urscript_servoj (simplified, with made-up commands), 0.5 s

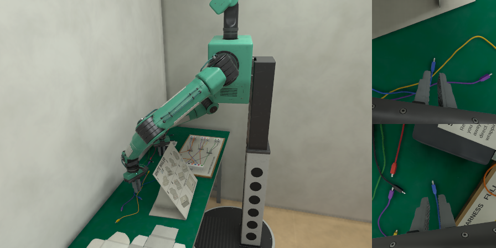R joints 15 13 -40 76 19 -80 -86, 492 -134 49, 0 0 -100, -87 -49 0, 16. L joints 55 32 -106 68 72 -56 16, 524 267 51, -12 7 -99, 51 86 0, 13. Torso joints 896. Base. Camera 12 1428 990, 18 -90 -41, -98 -18 -3
right: servoj([0.2550, 0.2310, -0.6914, 1.3288, 0.3360, -1.3900, -1.4948])
right: rq_move(218)
left: servoj([0.9526, 0.5553, -1.8511, 1.1920, 1.2556, -0.9715, 0.2850])
left: rq_move(225)
set_torso([0.896])
set_base([0.000, 0.000, 0.0000])

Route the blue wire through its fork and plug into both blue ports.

right: servoj([0.2561, 0.2266, -0.6938, 1.3021, 0.3338, -1.3649, -1.4988])
left: servoj([0.9422, 0.5445, -1.8494, 1.1709, 1.2528, -0.9621, 0.2792])
